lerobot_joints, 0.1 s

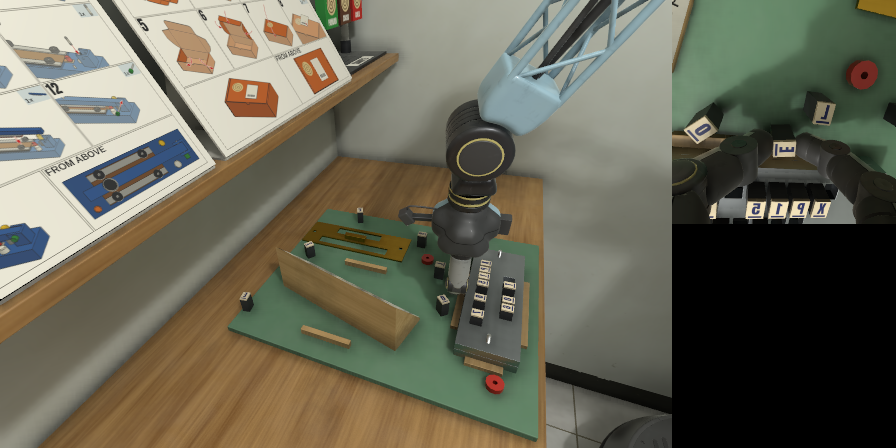R joints -19 49 -12 102 1 30 94, 723 69 50, 2 -15 -99, 10 -98 16, 15, tips 0 -20 176, 30 121 161, 0 17 179, -30 121 160. Torso joints 626. Camera 696 589 511, 37 -74 -56, -91 -40 -8
{"j1.pos": -18.7, "j2.pos": 49.3, "j3.pos": -12.1, "j4.pos": 102.0, "j5.pos": 0.5, "j6.pos": 30.0, "j7.pos": 94.4, "grip.pos": 10, "thumb_x.pos": 0.0, "thumb_y.pos": -20.5, "thumb_z.pos": 176.4, "index_x.pos": 30.3, "index_y.pos": 120.7, "index_z.pos": 160.6, "middle_x.pos": 0.0, "middle_y.pos": 17.5, "middle_z.pos": 178.6, "ring_x.pos": -30.3, "ring_y.pos": 120.9, "ring_z.pos": 160.4, "t1.pos": 626.0}

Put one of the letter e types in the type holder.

{"j1.pos": -18.7, "j2.pos": 49.2, "j3.pos": -12.2, "j4.pos": 102.0, "j5.pos": 0.5, "j6.pos": 30.1, "j7.pos": 94.4, "grip.pos": 0, "thumb_x.pos": 0.0, "thumb_y.pos": -12.9, "thumb_z.pos": 173.4, "index_x.pos": 30.3, "index_y.pos": 115.6, "index_z.pos": 164.6, "middle_x.pos": 0.0, "middle_y.pos": 5.7, "middle_z.pos": 174.1, "ring_x.pos": -30.3, "ring_y.pos": 115.8, "ring_z.pos": 164.5, "t1.pos": 626.0}
